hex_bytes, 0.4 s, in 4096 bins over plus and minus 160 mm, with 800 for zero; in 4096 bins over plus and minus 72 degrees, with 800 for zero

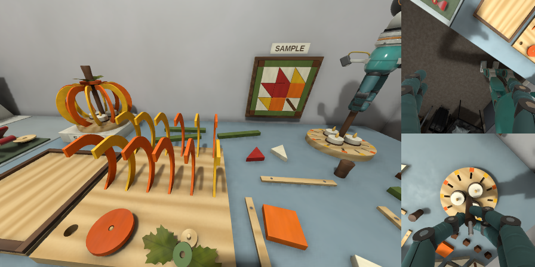R 458 116 381, 0 100 0, 81 0 59, 3, tips 0 -11 144, 12 10 145, -12 8 145. L -417 -82 -76, 0 100 1, 90 0 43, 126, tips 0 75 145, 12 -74 147, -12 -74 147. Base. Head -25 29. Camera 234, 0 48 88, 100 0 0

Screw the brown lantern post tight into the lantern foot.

8177F87F78017FEC2EFFF800800800800800800800800800800800800800800800000800800800800800800800800800800800800800800
